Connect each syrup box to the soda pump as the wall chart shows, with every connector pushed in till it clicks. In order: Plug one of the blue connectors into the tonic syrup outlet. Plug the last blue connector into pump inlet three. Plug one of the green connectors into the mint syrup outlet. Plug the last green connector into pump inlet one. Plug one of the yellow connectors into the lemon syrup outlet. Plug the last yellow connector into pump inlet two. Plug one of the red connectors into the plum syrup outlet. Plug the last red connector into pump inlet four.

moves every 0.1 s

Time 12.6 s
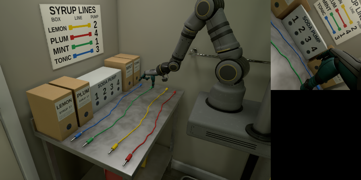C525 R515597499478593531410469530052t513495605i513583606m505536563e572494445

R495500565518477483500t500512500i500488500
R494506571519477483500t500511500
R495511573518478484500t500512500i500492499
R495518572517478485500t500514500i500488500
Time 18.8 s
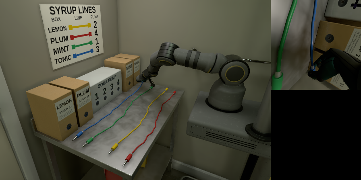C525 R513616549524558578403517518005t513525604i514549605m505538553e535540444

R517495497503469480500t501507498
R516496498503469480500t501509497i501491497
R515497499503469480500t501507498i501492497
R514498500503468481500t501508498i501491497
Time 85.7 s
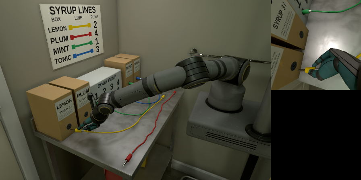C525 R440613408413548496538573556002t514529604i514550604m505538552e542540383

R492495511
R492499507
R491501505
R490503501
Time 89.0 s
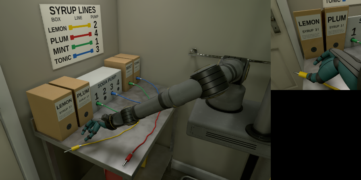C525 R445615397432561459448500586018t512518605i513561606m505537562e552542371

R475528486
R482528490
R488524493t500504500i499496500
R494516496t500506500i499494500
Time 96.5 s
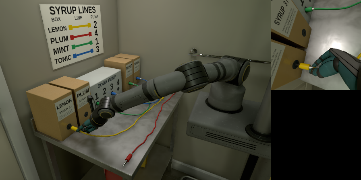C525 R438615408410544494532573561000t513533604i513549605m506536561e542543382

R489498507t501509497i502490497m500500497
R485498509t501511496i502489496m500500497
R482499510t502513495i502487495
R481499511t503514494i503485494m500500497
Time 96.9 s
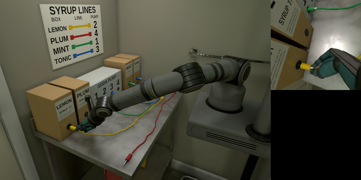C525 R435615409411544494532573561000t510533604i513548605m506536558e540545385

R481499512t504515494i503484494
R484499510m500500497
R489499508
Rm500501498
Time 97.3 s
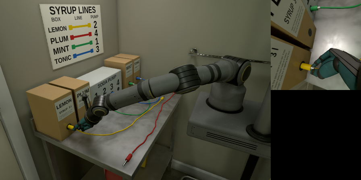C525 R432615410411545494532573560000t509533604i514548605m506536554e538547388

hold
hold
R498499503
R504499500
R505499500t505507497i501492496m500500501
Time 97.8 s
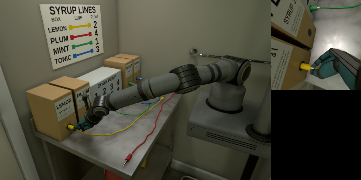C525 R433615410411544494532573560000t510533604i514547605m506537553e538547387

Rt503493500i499506499m500498503
Rt502483500i498516500m500499505
Rt502482501i499518501
R501499500i499512501m500500503
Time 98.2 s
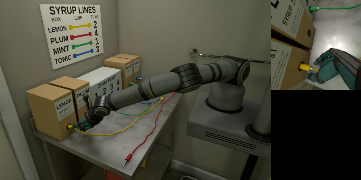C525 R433615410410544494532573561020t513517605i513563605m506536558e539545386

Rt500495500m499500505
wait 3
Ri500499500
hold
hold
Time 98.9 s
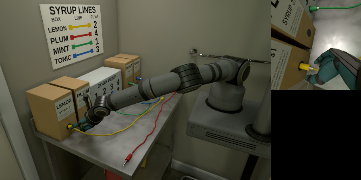C525 R433615410410544494532573561023t513514604i512565605m505536562e539546386

R512492504
R525484509501499499500
R542476519505493495500
R554473530510487490500
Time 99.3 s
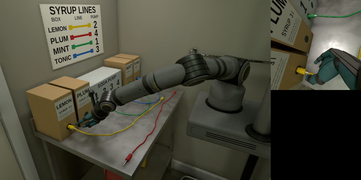C525 R441610413411546492531571564023t513514604i512565605m505536562e542538383

R560474539514480485500
R561477543518475481500
R559481546520472479500
R556483547521471478500
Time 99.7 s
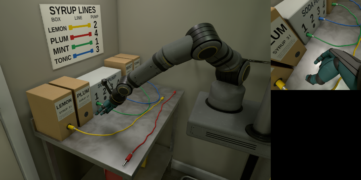C525 R460604426426564481523552582023t512514604i512565605m505536562e549517388

R553485548521470478500
R550487549521471478500
R548489549521471478500
R547491548521471478500t500503500i500497500
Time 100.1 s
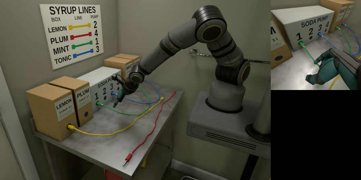C525 R477600440450584478504528596023t512514604i512564605m505536562e554505396

R546493547521471478500
R544494547521471478500t501508499i501491499m500501498
R543496546521471478500t500501500i500498500m500501500
R542497546521471478500t500506499i500493499m500500499
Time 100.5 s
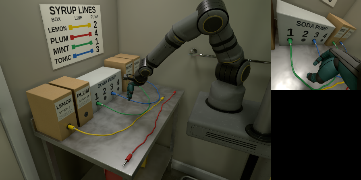C525 R492599455478597487477508597016t513519604i513559605m505537562e557500401

R542499545520472479500t500498500i500502500m500500501
R541500545520472479500
R540502544520472479500t500497501
R539503544521471479500
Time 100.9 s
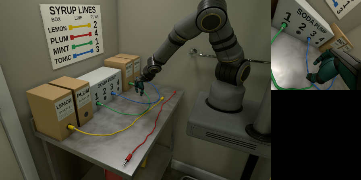C525 R506599469502600506448496585018t513518604i513560605m505537562e558499403

R539506543521471479500
R538508542521471479500
R537512541521471479500
R535516540521472479500e463549479
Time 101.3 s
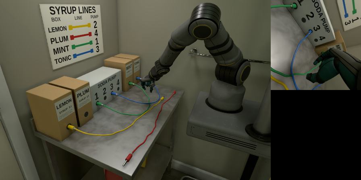C525 R518602483518593531423494563018t513517605i513560605m505537562e553504401

R532522538519475481500e458563480
R528527533516479484500e460570485
R520522523510485489500e471556492
R511514513e484534497
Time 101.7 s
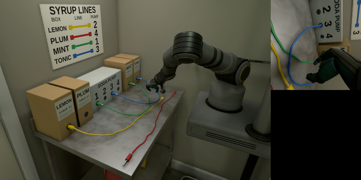C525 R527609493524583551410500544018t513517605i513561605m505537562e540523396

Re494514499
hold
hold
hold
R513509502505502498500t500503500i500498500
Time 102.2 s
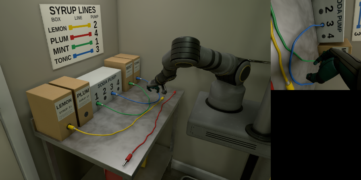C525 R527610494524582552409500542018t513517605i513561605m505537562e539527396

R525518503510504495500t500505499
R534526504515506492500t500511498i500492499m500500498
R534529504518507491500t500502500i500499500m501500500
R528527504514506493500t500498500m500500501
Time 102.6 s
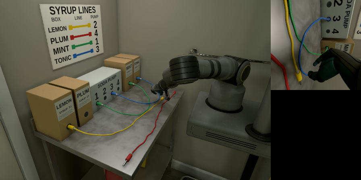C525 R536616495532573560412501547008t513525604i513556605m505537561e538543388

R519524503509504496500t500495501
R511517502i499501500
R506512501
R504508499
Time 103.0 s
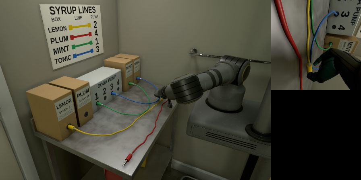C525 R541622496537567564413500550014t513520605i513558605m505537563e541555384

R503507499
R502507499
R501506500t500504500i500498500
R500504501t500506500i500496500
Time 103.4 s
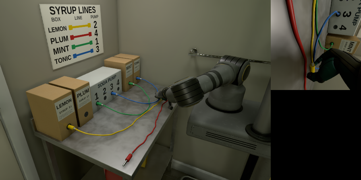C525 R542624495537567564413500550014t513521605i513558605m505537563e541557384

Rt500506500
Rt500505500i500496500
Rt500505500i500496500
Rt500505500i501496500
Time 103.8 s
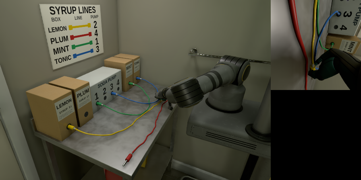C525 R542625495537567564413500550005t513527605i513554605m505537563e541557384

Rt500501500i500499500
Rt501508497i501492497m500500499
Rt501514494i502485495m500500497
Rt502519492i503482493
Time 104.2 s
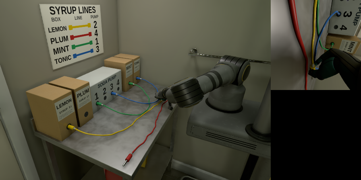C525 R542625495537567564413500550003t513529604i513552605m505537561e541557384

Rt502518493m500500497
Rm500500497
hold
R500499501m500500497
R500494501
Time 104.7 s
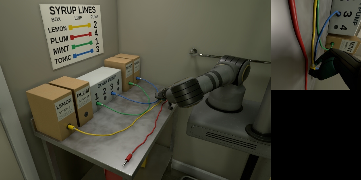C525 R542625495537567564413500550002t513529604i513552605m505537557e541557384

R498488499500499500500
R488481492500496500500m500500498
R475477483499491500500
R462476476499481500500e513479480
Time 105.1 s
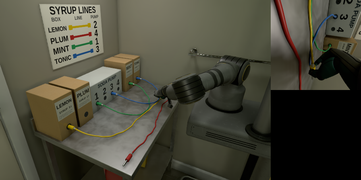C525 R539620493535567566412500547002t513529604i513552605m505537555e542552382

R454477472498472499500m500501498
R451480472498465499500
R451484473498463499500e506503492
R453488476498462500500
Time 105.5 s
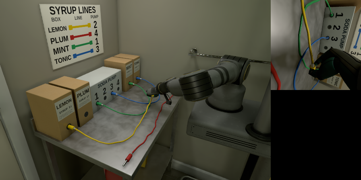C525 R523613485513568572401502516003t513529604i513552605m505538553e545548377

R453491479498461500500
R454493481497461500500
R454495484497460500500
R454497485497460500500e481517527
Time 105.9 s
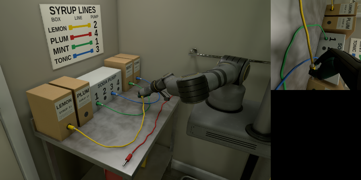C525 R507611478483570570403502475003t513530604i513552605m505538553e543552380

R454499488498460500500e480520532
R453501490498461499500e480521538
R452502492498461499500
R449505496497461499500
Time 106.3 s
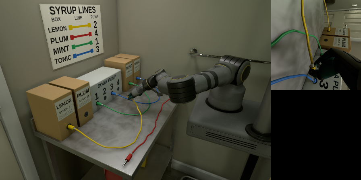C525 R491611474457571555422502437003t513530604i513552605m505538553e537558391

R447507499497462500500
R451508504497468500500
R458509507498475500500
R472507506499485500500
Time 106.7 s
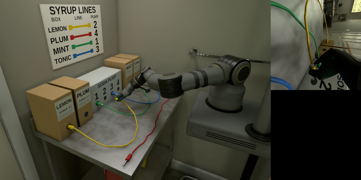C525 R475613474441573534450500413002t513530604i513552605m505538553e532561407

hold
hold
hold
hold
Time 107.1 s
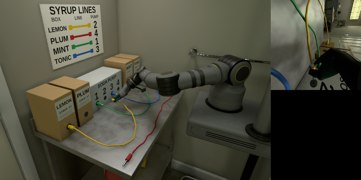C525 R471614474439573530456500410002t513530604i513552605m505538553e531562412

R500500501
hold
R497500502
R491500505499499499500e500504508
R487500507
R487500508
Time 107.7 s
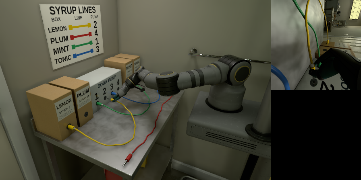C525 R469614475439574529456500410002t513530604i513552605m505538553e531562414

R490499507500499500500
R491499505
R492499505
R493500504
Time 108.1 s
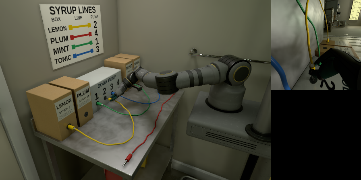C525 R466614477439574529457500410002t513530604i513552605m505538553e531562417

R494500504
hold
hold
hold
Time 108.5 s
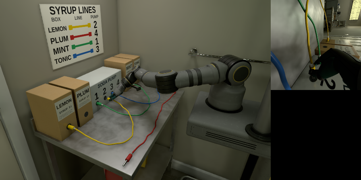C525 R464614478439574529457500410002t513530604i513552605m505538553e531562418

hold
R497499502
R495499503t501512496i502487496
R494499504t501504499i501496499
Rt500499500i500501500
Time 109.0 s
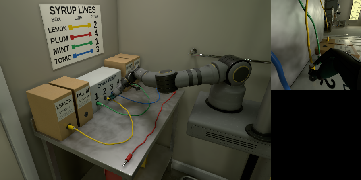C525 R463614478439574529457500410004t514529604i513553605m505538553e531562419

R498500502t499499500i500501500
R502500500t499498500i500502500
R511502494501503503500t499498500i500502500
R518503490503505506500t499502500i500498500m500499510
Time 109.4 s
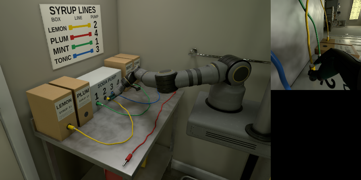C525 R464614478438573530456500410007t513527604i513555605m505538553e531562419

R517503490t500509498i501491498m500499508
Rt501514496i502486496m500500503
R505501498t501515495i502486495m500500497
hold
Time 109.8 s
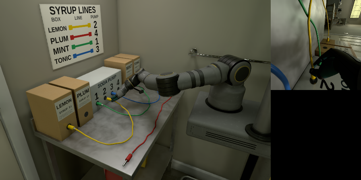C525 R467615476436569534453500412000t513533603i514549604m505537558e531563412

Ri502489496m500500497
R501500500i502488496
R500499501t502512495m500500498
R498499502t502513495m500500498
R495499504i502487495
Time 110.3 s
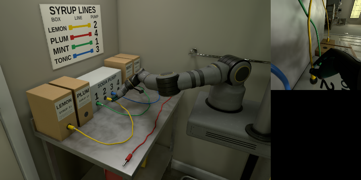C525 R467615476436570533453500412000t513533604i513549604m505537554e531562413

R491499506m500501498
R487499507
R485499508
R483499509
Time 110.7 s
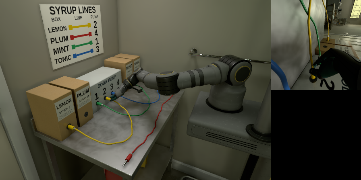C525 R465615477437570533454500411000t513533604i513548604m505538553e531562415

R482500510t501514495
R485500508
hold
R491500505
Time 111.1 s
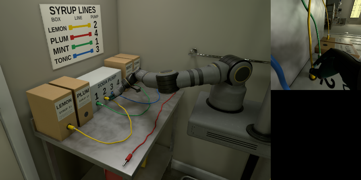C525 R463615478437570533454500411000t513533604i513549604m505538553e531562417

Re501503503
hold
hold
hold
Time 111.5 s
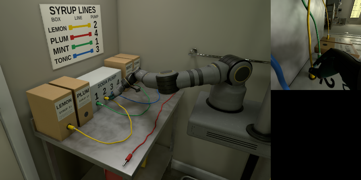C525 R462614479437570533454500411000t516533604i513549604m505538553e531563417

R498501502
R502501499t499513495i502488495
R503501499t498506498i501494498m500500502
Rt498492500i500506500m500500504
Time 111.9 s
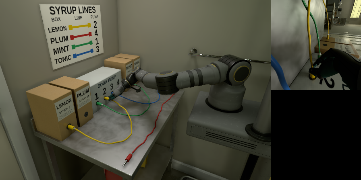C525 R463614478436570533453500411000t515533604i513549605m505538554e531563416

Rt498482501i500514501m500498507
R501501500t498481501i499516501m500499507
Rt499487501i499510501
Rt500495500m500500503
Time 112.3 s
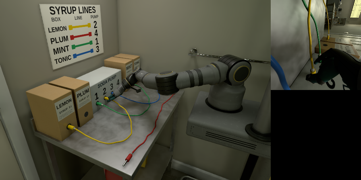C525 R463615478436569533453500411023t512514605i513564606m505536561e531563416

hold
hold
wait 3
R509489494
R518479485498501500500
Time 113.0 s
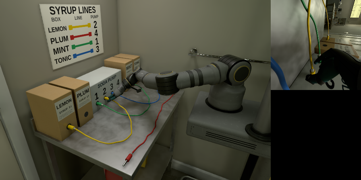C525 R464614477436570534453500412023t513514605i512565606m505536562e531562415

R528470470491506498500e503483462
R534467457481512495500
R536470449473518492500
R535475445468521490500
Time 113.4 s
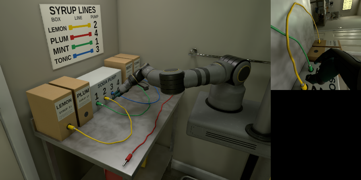C525 R474604464444578528442487420023t513514605i512565606m505536562e532555402

R532482444465522489500e517461456
R530487445464522489500e520463459
R527491446464522489500
R526494447464522489500t500503500i500496500
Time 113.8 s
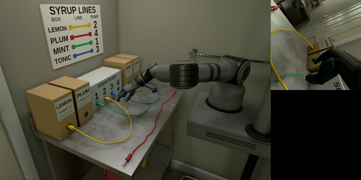C525 R484600446457590508423468445023t513514605i512564606m505536562e538543389

R524496447464522489500t500506499i501494499
R523499448464522489500t500503500i500497500e528462475
R522501449464522489500e528463481
R521503449464522489500e529465484
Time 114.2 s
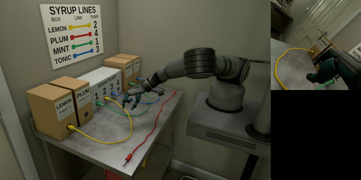C525 R491600429466592481410462480018t513518604i513561606m505536562e546531380

R520505450464521488500
R518508451464519487500
R517510453463517486500
R515513454463515485500e509479506
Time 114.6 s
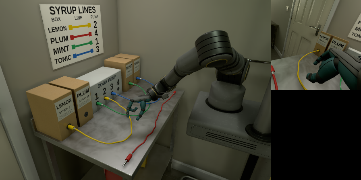C525 R497602412470583453404474513018t513518604i513561606m505536562e554521378

R514516454463515485500e504487506
R512520454464516487500
R509525456471521491500
R506528461480525494500
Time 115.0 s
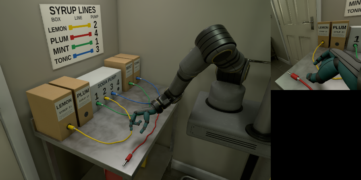C525 R500608397468565431408495538018t513518604i513561606m505536562e555517380

R504523473489520496500
hold
R502506496499505499500
hold
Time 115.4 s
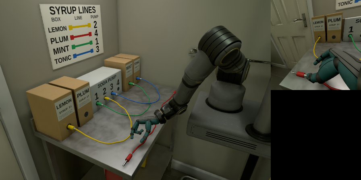C525 R500613392460561432414500551018t513518604i513561606m505536562e557518377

hold
hold
R492506490500499500500e501508494
R485514480500497500500e499514491
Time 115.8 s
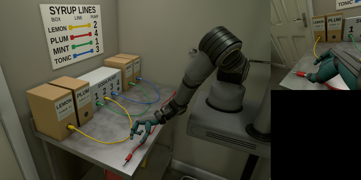C525 R500614390460562432414500550018t513518604i513561606m505536562e557518377

R481523474500496500500e496522489
R483528475500496500500
R488527482
R492523488t500502500i500495500
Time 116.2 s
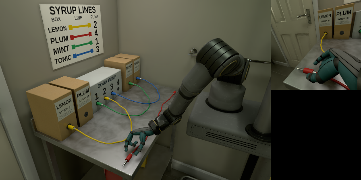C525 R494622383463562431412500547018t513518605i513561606m505536562e555526374

R496516494t500504500i500493500
Rt500504500i500493500
Rt500505500i501493500
Rt500505500i501493500
